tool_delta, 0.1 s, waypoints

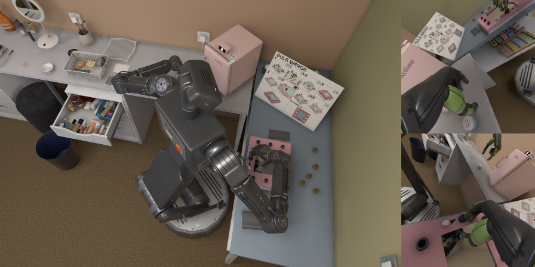R 293 1371 619, -3 100 3, -54 -4 84, 34, tips 15 22 124, 24 71 125, 6 71 125, -10 41 66, -21 39 59. L -30 1303 1020, 0 100 -1, -99 0 10, 37, tips 15 -12 124, 15 -82 125, 6 -44 74, -9 -41 66, -21 -39 60. Base. Camera 1441, 0 87 49, 100 0 0

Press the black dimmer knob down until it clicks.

R501498507501500500499t500500500i499499500m500501500r500500500l500500499 L500500500500500500501t501500500m500500500r500500500l500500500 B500500500
